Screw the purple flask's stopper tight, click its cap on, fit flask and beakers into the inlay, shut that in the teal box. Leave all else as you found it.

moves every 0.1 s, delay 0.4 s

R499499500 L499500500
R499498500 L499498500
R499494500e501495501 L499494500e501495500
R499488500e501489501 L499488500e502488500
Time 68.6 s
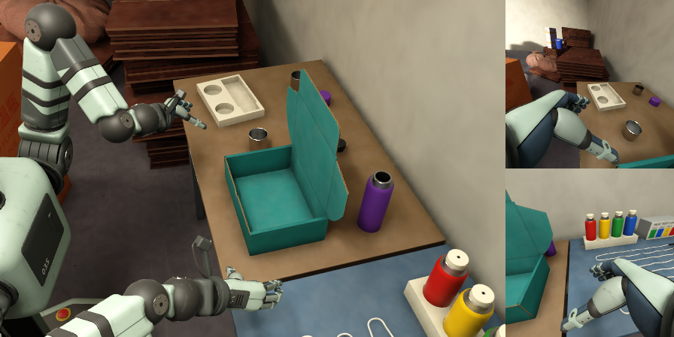C545 R503698372513566574595513472081t513490603i518589604m503590605r489590602e428640294 L466683478573561532545492411081t513510603i518411604m503411605r489410602e404611457

R499482500e502483501 L499482501e503482500
R499478500e501479501 L498478501e501479500
R499473500e500477501 L498474500e498478500
R499473501e499477501 L499474500e498478500
R499476501e500479501 L499476500e500479500
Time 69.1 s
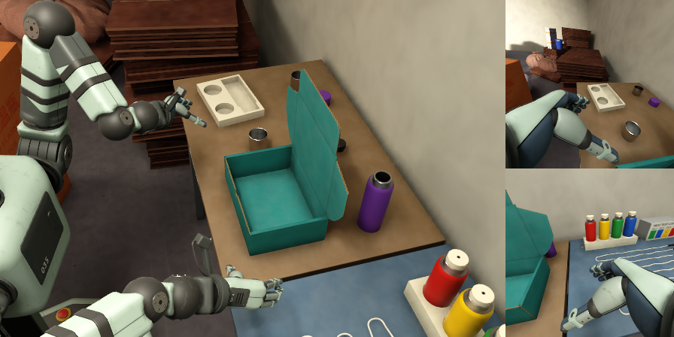C545 R503695372513566574595513472081t513490603i518589604m503590605r489590602e428636294 L466679478573561532545492411081t513510603i518411604m503411605r489410602e403607457

R499479500e501480501 L499479500e501480500
R499478500e501480500 L500478500e501480500
R499479500e501480500 L499479500e502480499
R499479500e501479501 L499479500e502479500
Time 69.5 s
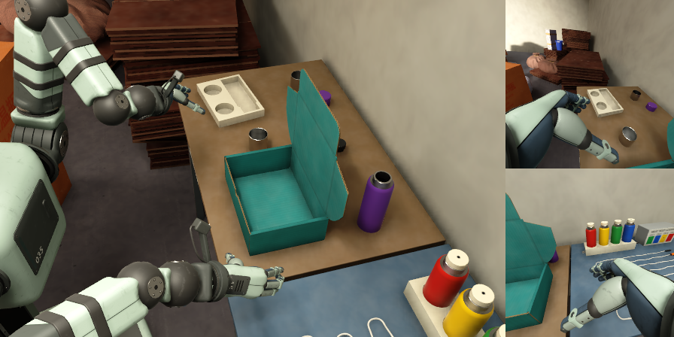C545 R502684372513566574595513472081t513490603i518589604m503590605r489590602e428626295 L466669478573561532545492411081t513510603i518411604m503411605r489410602e402598457

R499479500e501479501 L499480500e503479499
R499478500e501480500 L499479500e502479499
R499478500e501480500 L499478501e501479500
R499478500e501479501 L499478501e501479500
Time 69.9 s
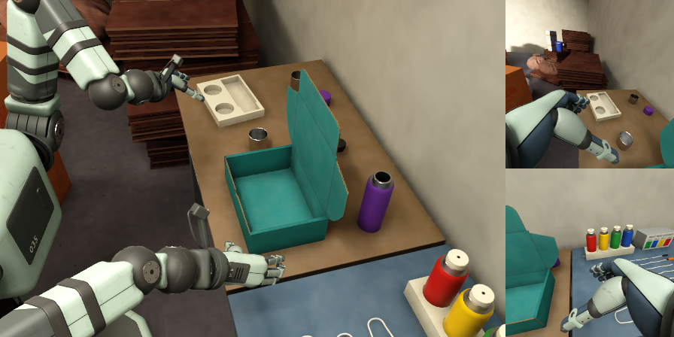C545 R503676372513566574595513472081t513490603i518589604m503590605r489590602e428617295 L466660478573561532545492411081t513510603i518411604m503411605r489410602e402589457

R499478500e501479501 L499479500e502479500
R499480501e502480501 L498480500e503480499
R499480500e502480500 L499479500e502480500
R499478500e501479500 L499478500e502479500
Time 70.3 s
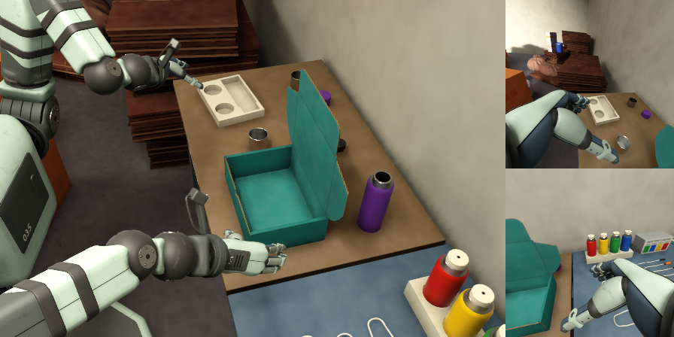C545 R503666372513566574595513472081t513490603i518589604m503590605r489590602e427608295 L466651478573561532545492411081t513510603i518411604m503411605r489410602e402580457

R498478500e501479500 L499478500e502479500
R498479500e501480501 L498480500e503479499
R499483500e503481500 L499483500e505480499
R499488500e503486501 L499488500e506484499
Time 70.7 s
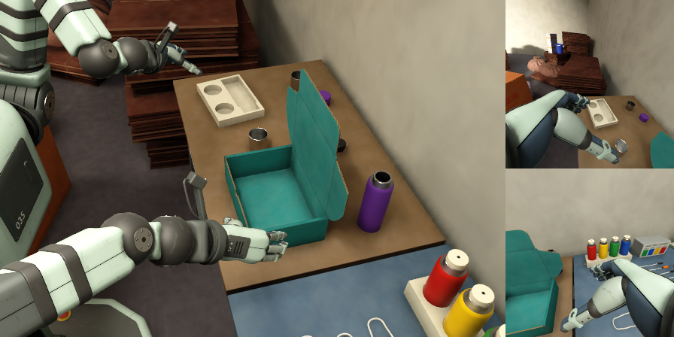C545 R503658372513566574595513472081t513490603i518589604m503590605r489590602e428599295 L466642478573561532545492411081t513510603i518411604m503411605r489410602e402571457

R499495501 Le504493500
R499498501
hold
L498498501
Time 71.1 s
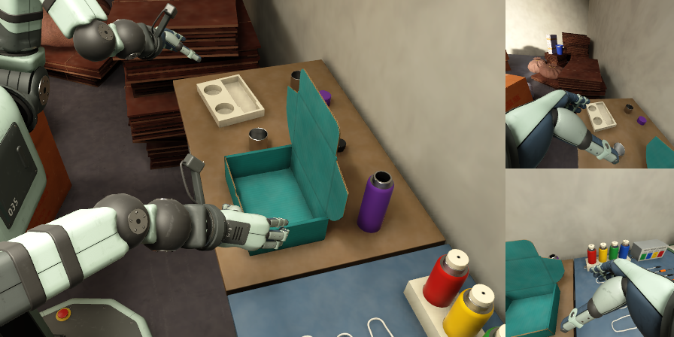C545 R503650372513566574595513472081t513490603i518589604m503590605r489590602e428591294 L466634478573561532545492411081t513510603i518411604m503411605r489410602e404563457

hold
R499499499 L500499500
R498501488495493496500 L515499496499508497500e501500501
R498503473490484491500 L533500491498519494500
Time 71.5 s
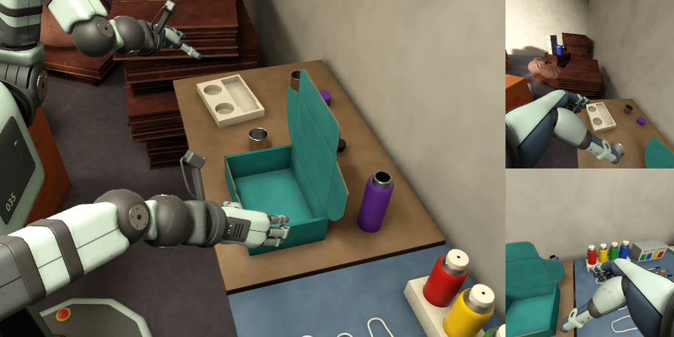C545 R503649372513566574595513472081t513490603i518589604m503590605r489590602e428591295 L466634478573561532545492411081t513510603i518411604m503411605r489410602e404563457

R497504463487479489500 L544499487498525492500
R497504462486478488500 L547499486498526492500
R497504464486478488500 L546501487497527492500e510518542
R497505465485478488500 L545502488497527492500e509524549
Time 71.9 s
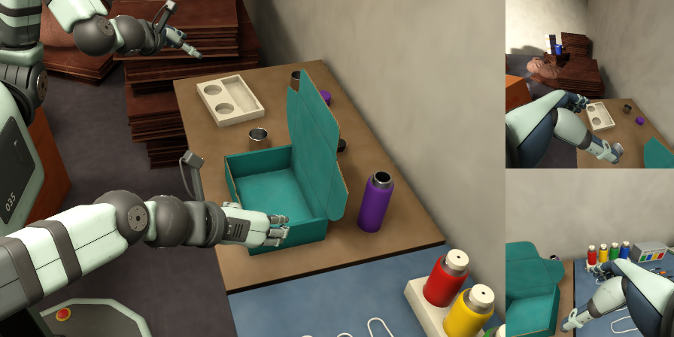C545 R502650369510569572597508478081t513490603i518589604m503590605r489590602e426593290 L471634477576559525538490408081t513510603i518411604m503411605r489410602e404563459

R497504466485478488500 L538505487497526492500
R496504464485478488500 L531508485497527492500
R496504463486478488500 L521511482497527491500
R496504464486478488500 L512514480497527491500
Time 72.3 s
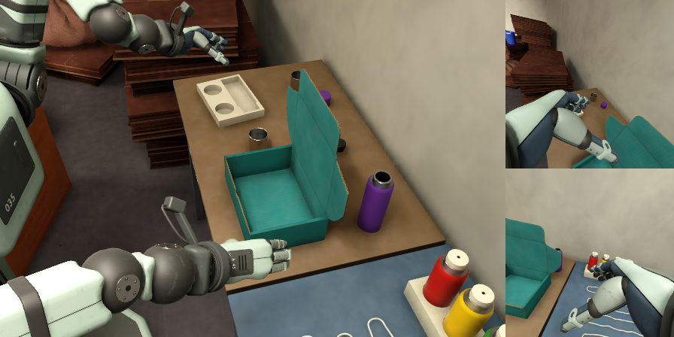C545 R501653352502581559599490510081t513490603i518589604m503590605r489590602e419598281 L491634469586551492500484401081t513510603i518411604m503411605r489410602e407569474

R496505465485478488500 L502520477497527492500e490566559
R495505465485478488500 L494524475497527492500e486585558
R496505465485478488500 L486527473497527492500e481596548
R496505464485478489500 L478529472497527491500
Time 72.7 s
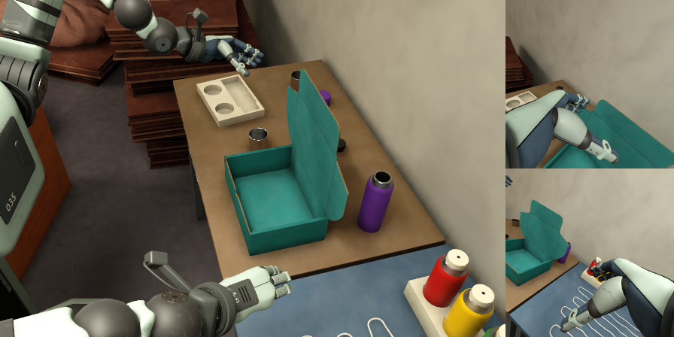C545 R500655337500591542588479544081t513490603i518589604m503590605r489590602e414599278 L503638461581540458462482409081t513510603i518411604m503411605r489410602e406585495

R495505464486478489500 L474528471497527491500
R494506462486478488500 L472529469497527491500
R495506463486478488500 L472529469497527491500
R495506463485478488500 L472531469496527491500
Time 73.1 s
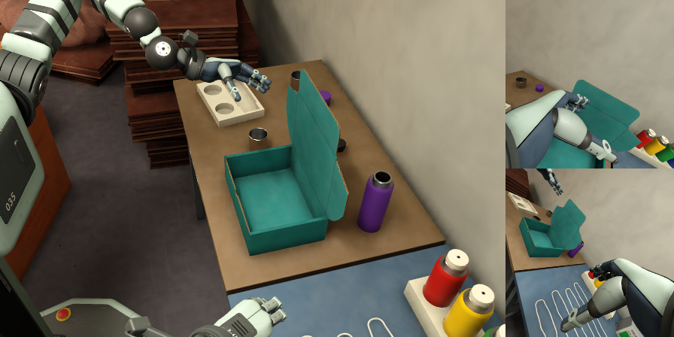C545 R498658321506597523565479573081t513490603i518589604m503590605r489590602e413598278 L499648450563530429430484431081t513510603i518411604m503410605r489410602e399620514

R496506464485478488500 L473531470497526492500
R496506465486479489500 L474529471497525492500
R496505475490485493500 L481519479498518494500
R497502489 L491507491498508497500
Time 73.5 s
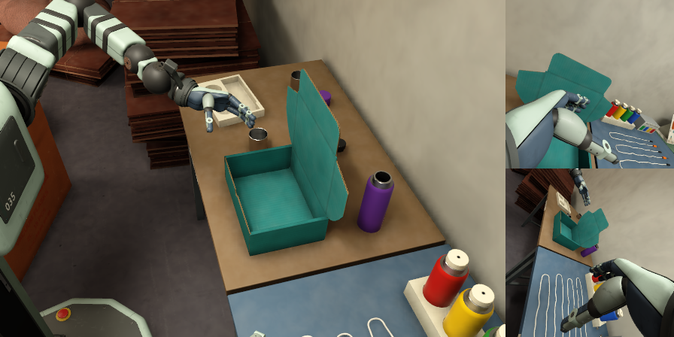C545 R497660305518598507535487593081t513490603i518589604m503590605r489590602e413595279 L487660437535520408407492463081t513510603i518411604m503410605r489410602e398629516

R498499499499499499500
L498499501500500500500
R498499501 L499499501
hold
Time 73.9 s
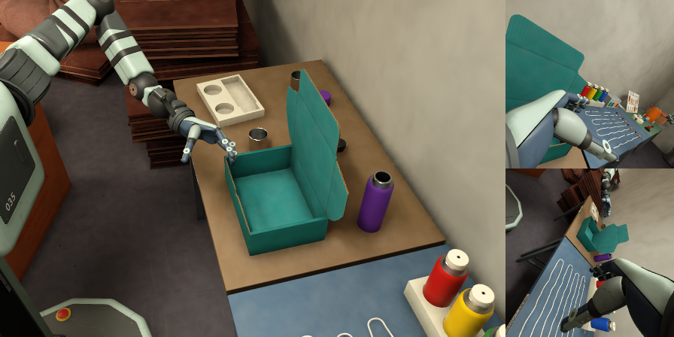C545 R496663293530595497510500600081t513490603i518589604m503590605r489590602e414594281 L478670427508514401400500492081t513510603i518411604m503410605r489410602e409627512

hold
hold
hold
R498499501 L498498501
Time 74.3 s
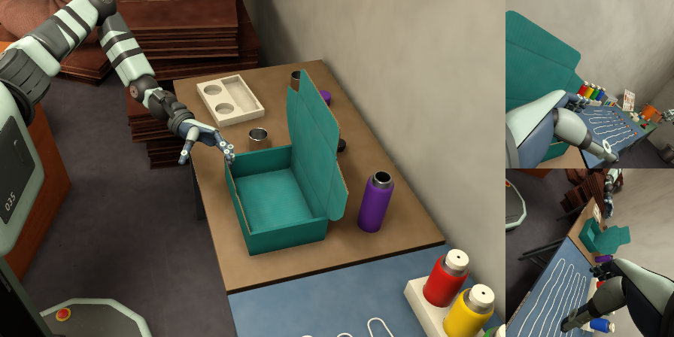C545 R495662293531595497510500600081t513490603i518589604m503590605r489590602e414594281 L477670427507514401400500492081t513510603i518411604m503410605r489410602e409627512

hold
R498499500
hold
hold
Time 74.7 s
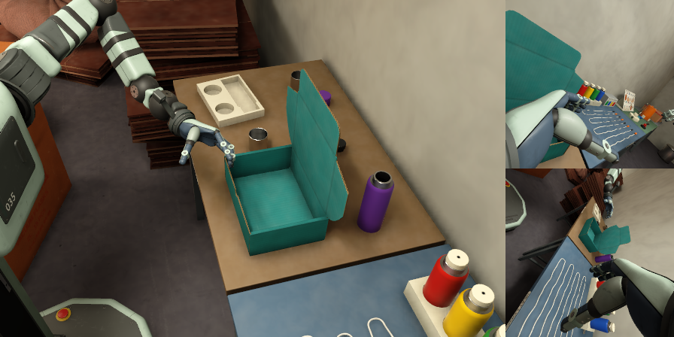C545 R496663293531595497510500600081t513490603i518589604m503590605r489590602e414594281 L477670427508514401400500492081t513510603i518411604m503410605r489410602e409627513

B501500502
B506502510
B514505523
B522509537
L503502503 B529512549
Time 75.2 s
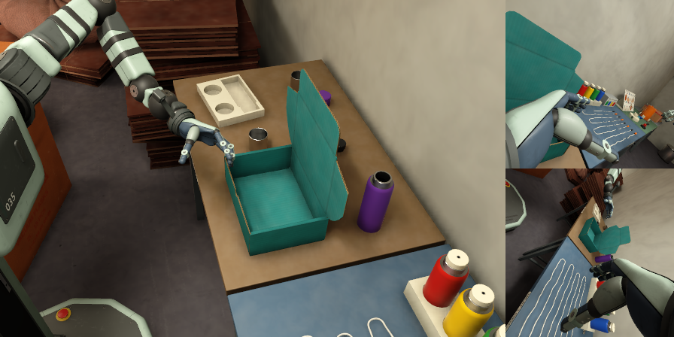C545 R496663293531595497510500600081t513490603i518589604m503590605r489590602e414594281 L477670427508514401400500492081t513510603i518411604m503410605r489410602e408627513

B535515560
B539517568
B542518573
B544519576
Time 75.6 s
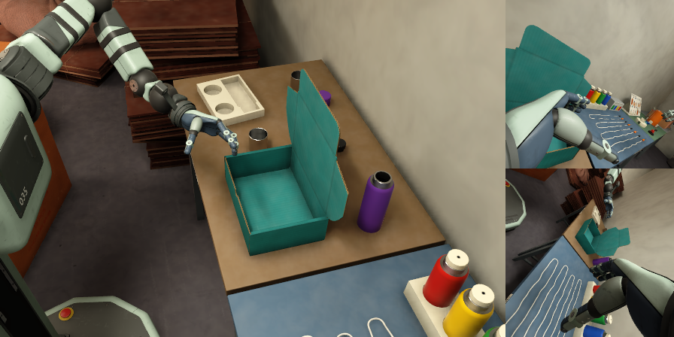C545 R512663309531595500500500600081t513490603i518589604m503590605r489590602e433594290 L481669440517514403402500482081t513510603i518411604m503410605r489410602e405627519

B544520577
B542519574
B540517569
B536515562
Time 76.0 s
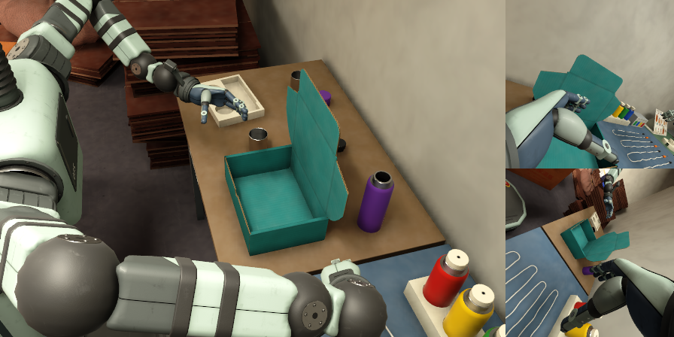C545 R544663350530595507479500598081t513490603i518589604m503590605r489590602e469594313 L485670472537514408407500462081t513510603i518411604m503410605r489410602e394627533

B530513553
B523510541
B516506527
B508503514
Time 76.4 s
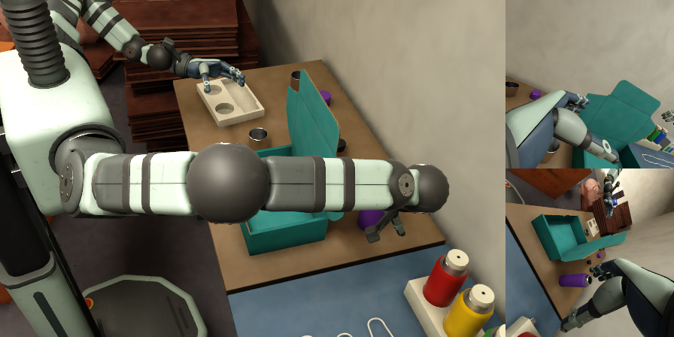C545 R565663395528595512459500591081t513490603i518589604m503590605r489590602e499593344 L483670503555514418417500444081t513510603i518411604m503410605r489410602e380627543

hold
hold
hold
hold
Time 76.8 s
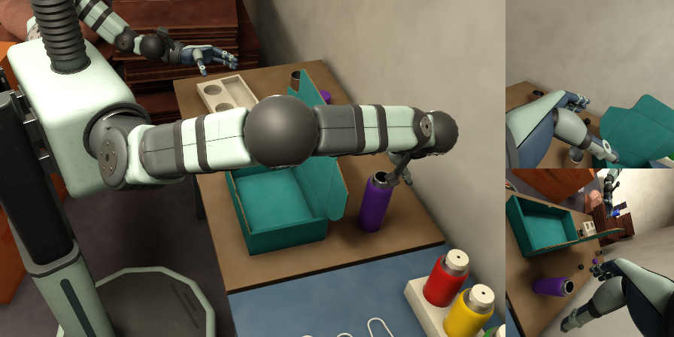C545 R571662416527595515451500587081t513490603i518589604m503590605r489590602e510593359 L480670516562514423422500437081t513510603i518411604m503410605r489410602e374627547

hold
hold
hold
hold
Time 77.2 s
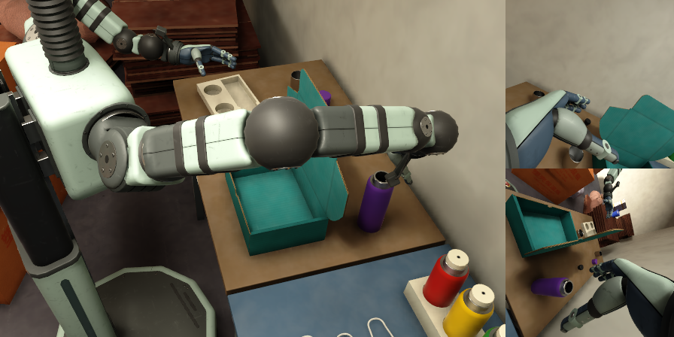C545 R570662415527595515452500587081t513490603i518589604m503590605r489590602e510594359 L479670515562514423422500437081t513510603i518411604m503410605r489410602e374627547

hold
hold
R501513512
R502526524500499500500
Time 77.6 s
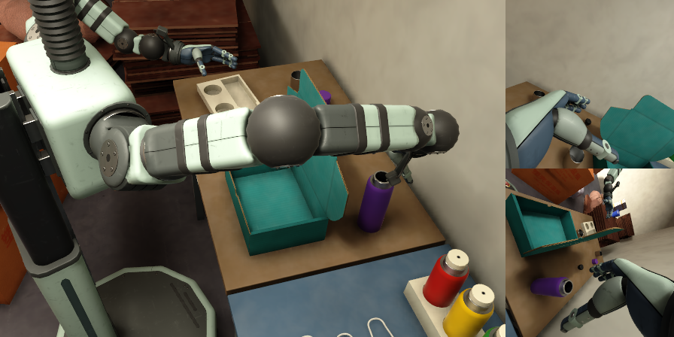C545 R571662415527595515451500587081t513490603i518589604m503590605r489590602e510594359 L480670515562514423422500437081t513510603i518411604m503410605r489410602e374627547

R503533530
R503532530500499500500
R503531529
R502529527501499499500
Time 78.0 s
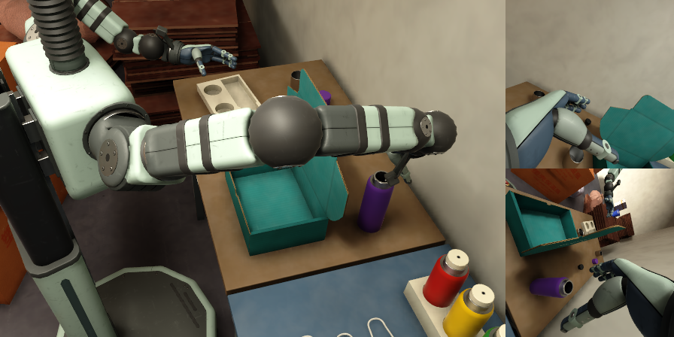C545 R571668420527595515451500587081t513490603i518589604m503590605r489590602e513596362 L479670515562514423422500437081t513510603i518411604m503410605r489410602e374627547

R500517516
R499506506
R499499500500500500500
hold
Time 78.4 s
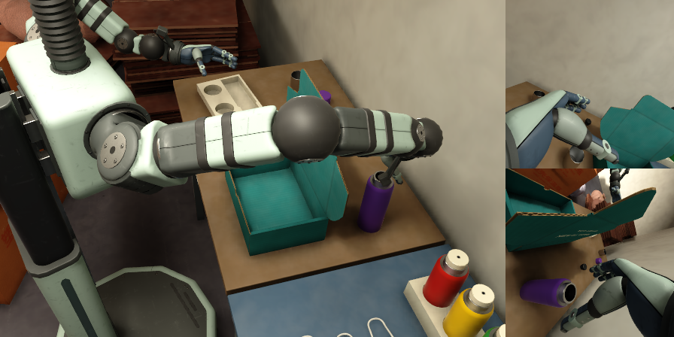C545 R573681432527595515450500587081t513490603i518589604m503590605r489590602e520603371 L480670515562514423422500437081t513510603i518411604m503410605r489410602e374627547

hold
R501513499
R502525500
R503529500
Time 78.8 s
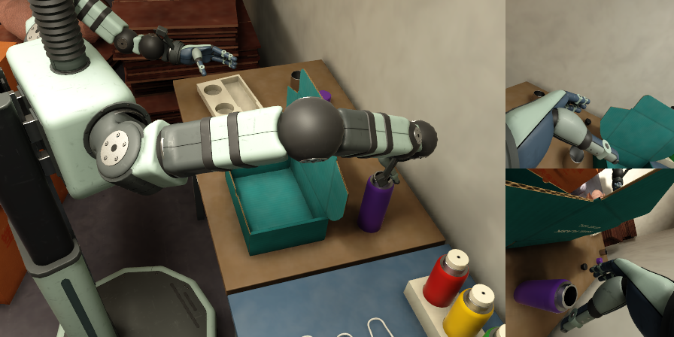C545 R573683434527595515450500586081t513490603i518589604m503590605r489590602e521604373 L480670515562514423422500437081t513510603i518411604m503410605r489410602e374627547

R502523500t500502501i500498501m500498500r500498500
R501519500t500505501i500495501m500495500r500495500
R500514500t500504501m500495500
R500511500t500504500i500495500m500495500r500495500
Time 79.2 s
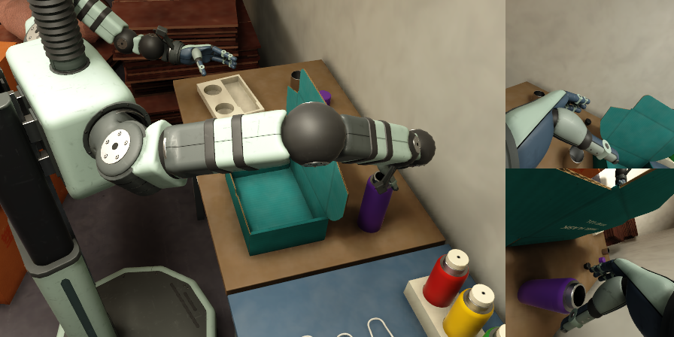C545 R574691434526595515450500586081t513490603i518589604m503590605r489590602e523609375 L480670515562514423422500437081t513510603i518411604m503410605r489410602e374627547

R500509500t500507501i500497501m500499500
R500506500t500520502i500491502m500495501
Rt500502500i500499500m500499500
Rt500496499i500501499m500499500
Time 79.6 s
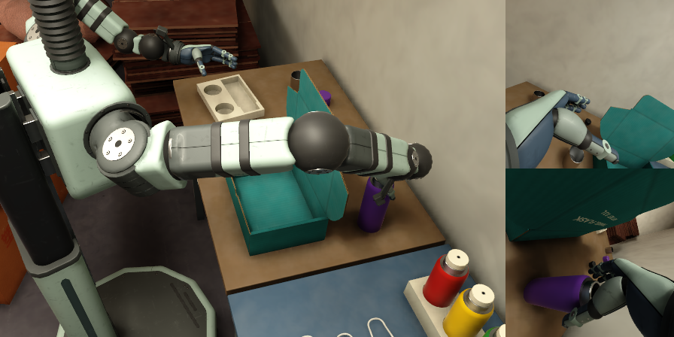C545 R575698434527595515450500586077t513494604i518583605m503584605r490585602e525614376 L480670515562514423422500437081t513510603i518411604m503410605r489410602e374627547

Rt500493499i500505499m500500499r500499500
Ri500499499m500496499r500495500
Rt500499500i500494500m500492500r500492500
Rt500499500i500491500m500494501r500494500
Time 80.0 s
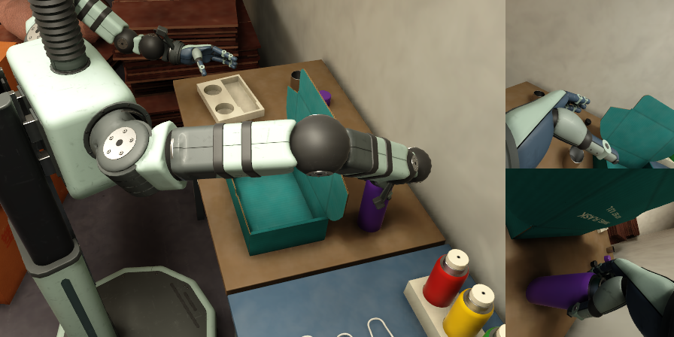C545 R575700434527595515450500586067t513502605i518580606m503582606r490583602e525615377 L480670515562514423422500437081t513510603i518411604m503410605r489410602e374627547

Ri500496500m500495501r500495500
Rt500499500i500496500m500495500r500496500
Rt500504501i500499500m500499500
Rt501519501i500491500m500496499r500496500
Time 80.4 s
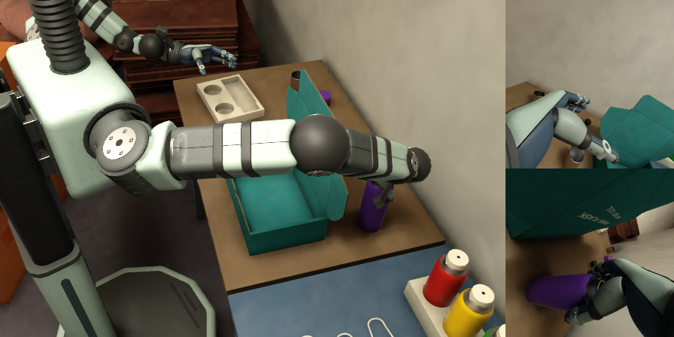C545 R575700434527595515450500586065t513498605i518576606m503576605r490576602e525615377 L480670515562514423422500437081t513510603i518411604m503410605r489410602e374627547

Rt502535497i500483498m500492498
Rt503543491i499477496m500487497
Ri499476496
Rt502540490i499474495m500484497r500493499
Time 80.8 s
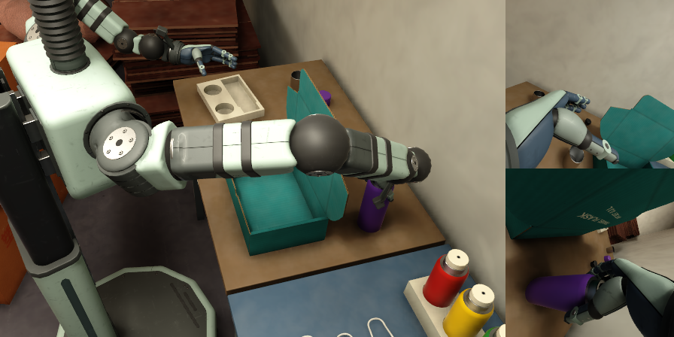C545 R575700434527595515450500586058t513502606i518572606m503573605r490572602e525615377 L480670515562514423422500437081t513510603i518411604m503410605r489410602e374627547

hold
R499500500
Rt502541490m501485497r501494500
hold
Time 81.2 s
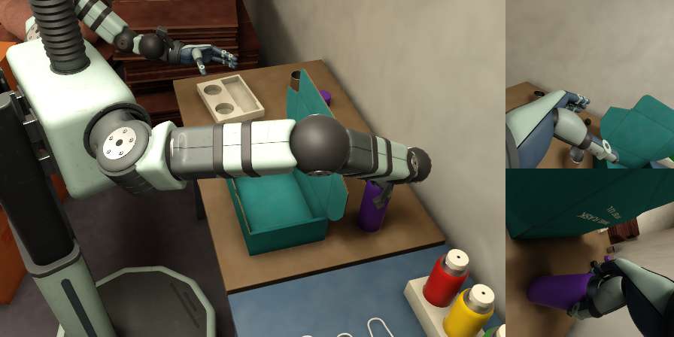C545 R575700434527595515450500586054t513506606i518572605m503573605r489570602e525615377 L480670515562514423422500437081t513510603i518411604m503410605r489410602e374627547

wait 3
R499496499
R499492499
R499485499
R498479499t500541489m501486497
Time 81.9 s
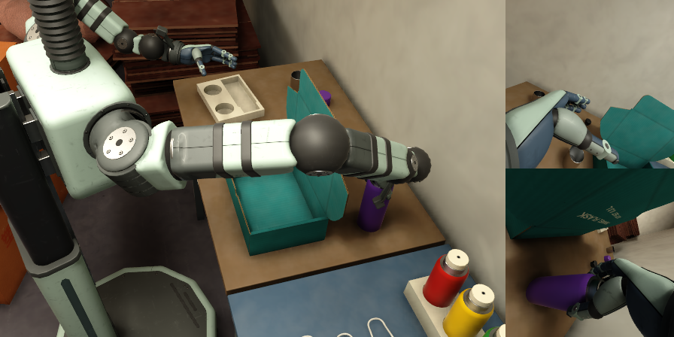C545 R575700435527595515450500586054t513505605i518571605m503572605r490568602e525615377 L480670515562514423422500437081t513510603i518411604m503410605r489410602e374627547

R498475499
R499476500
R499484500
Rt501540491i499477496
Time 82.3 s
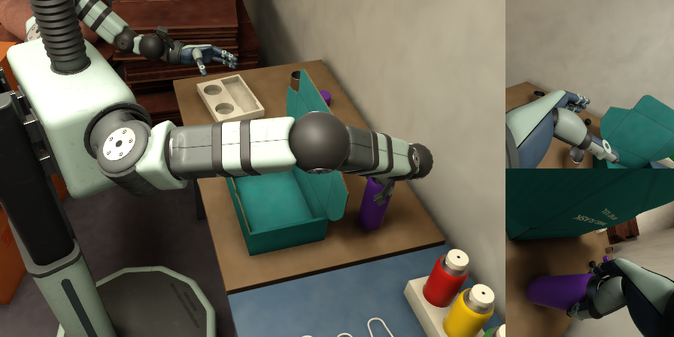C545 R575695434527595515450500586054t514505605i518571605m503572605r490568602e524612376 L480670515562514423422500437081t513510603i518411604m503410605r489410602e374627547

Rt500536493i499479497m501488498r500495499
Rt500533494i499480497m501489498r500496499
R499496500t500537493i499478497m501488498
R497481505t501541491i499476496m500486498r501495499
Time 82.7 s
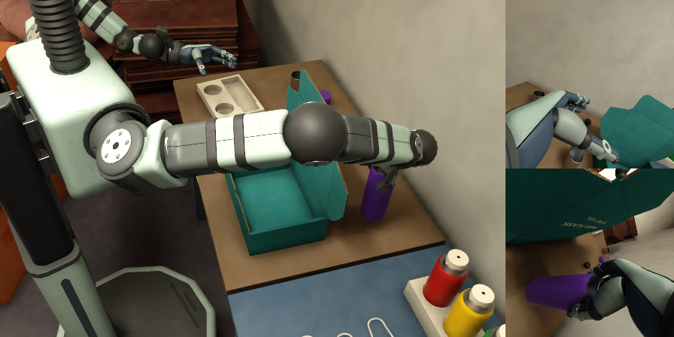C545 R575689434527595515450500586054t513505605i518571605m503572605r490568602e523608375 L480670515562514423422500437081t513510603i518411604m503410605r489410602e374627547

R495464511501500500500t501542490
R494454514i499476495
R494453514m501487497e492483501
R494454514
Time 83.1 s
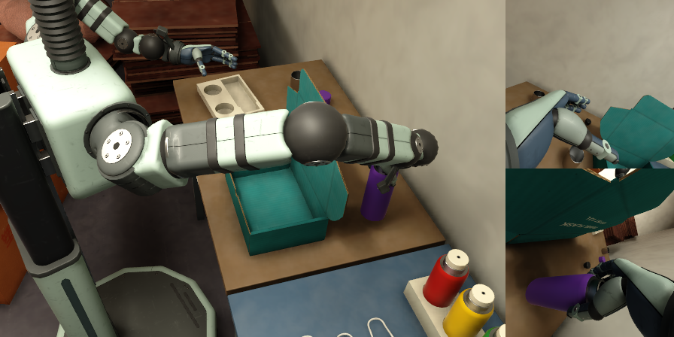C545 R575686435526595515450500586054t512504605i518570606m504572605r489568602e522607375 L480670515562514423422500437081t513510603i518411604m503410605r489410602e374627547

R494454514501500500500
R494454514
R494458513501500500500
R496472508
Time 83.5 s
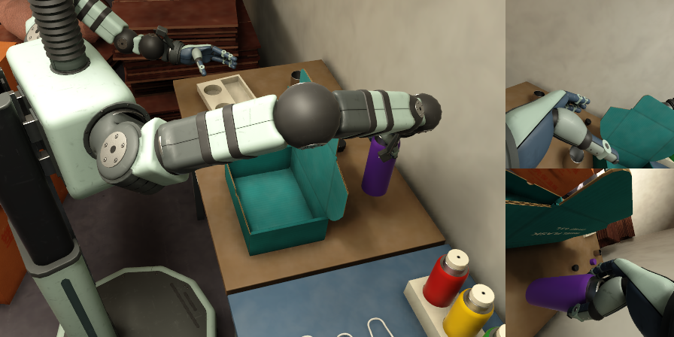C545 R573668441526595516450499586054t512504605i518570605m503571605r490568602e519599375 L480670515562514423422500437081t513510603i518411604m503410605r489410602e374627547

hold
hold
hold
R499499499
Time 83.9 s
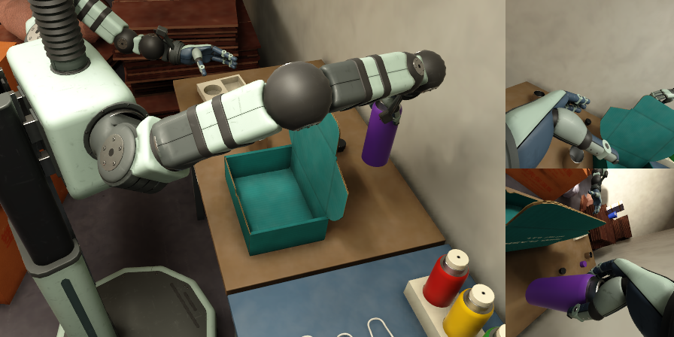C545 R571651447526595517450498586054t512504605i518570605m504571605r490568602e515592377 L479670515562514423422500437081t513510603i518411604m503410605r489410602e374627547

hold
B502505499
B505515498
B510526496
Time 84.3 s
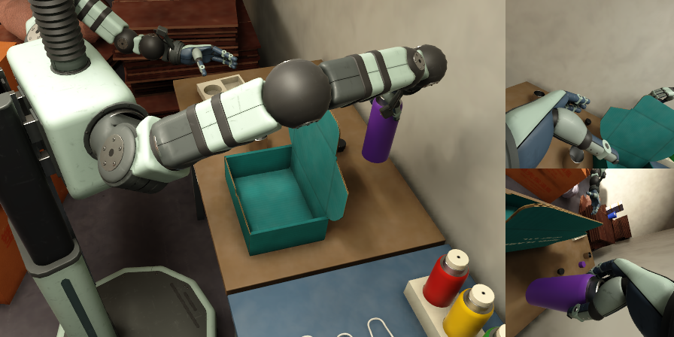C545 R572652447526595517450498586054t512504605i518570605m504571605r490568602e515593377 L480670515562514423422500437081t513510603i518411604m503410605r489410602e374627547

B513536495
B517545494
B520553493
B522558492
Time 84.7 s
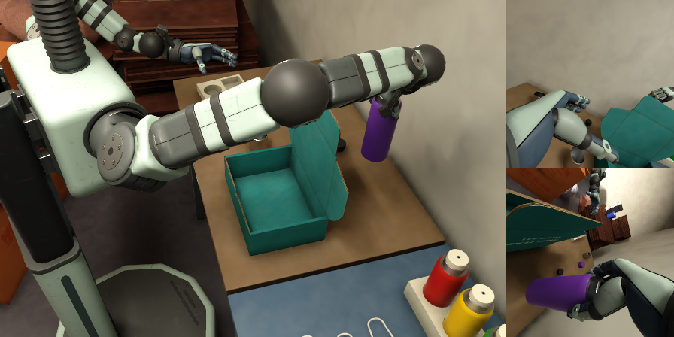C545 R571652450526595518450498587054t512504605i518570605m504571605r490568602e514593383 L479669519562514423422500438081t513510603i518411604m503410605r489410602e373627552

B523562492
Rt503542490 B524564491
B524564491
B523562492
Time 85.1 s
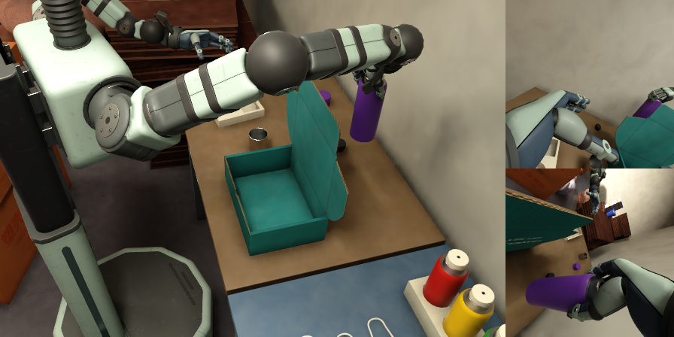C545 R566651470527595516452498588054t512504605i518570605m504571605r490568602e508593403 L476670541560514422421500439081t513510603i518411604m503410605r489410602e371627575

B522559492
B520554492
B517546493
B514538495
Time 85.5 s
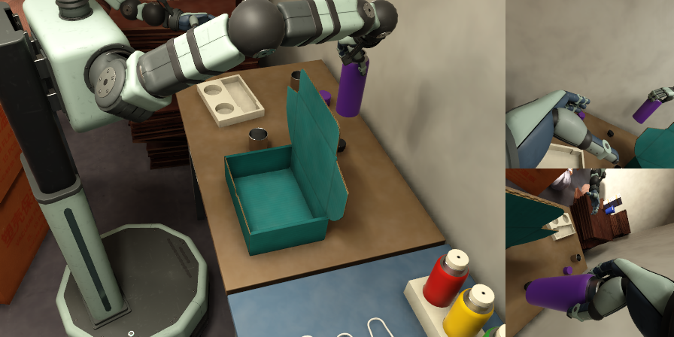C545 R560651494527595516454498589054t513504605i518570605m504571605r490568602e501593428 L472670567558514420419500441081t513510603i518411604m503410605r489410602e368627604

B510528497
B507518498
B503508499
hold
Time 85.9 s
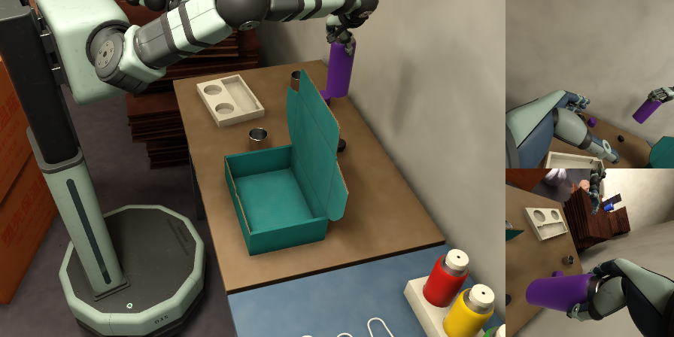C545 R556651513528595515456499590054t513504605i518570605m504571605r490568602e496592447 L470670588557514419418500443081t513510603i518411604m503410605r489410602e367627626

hold
hold
hold
hold
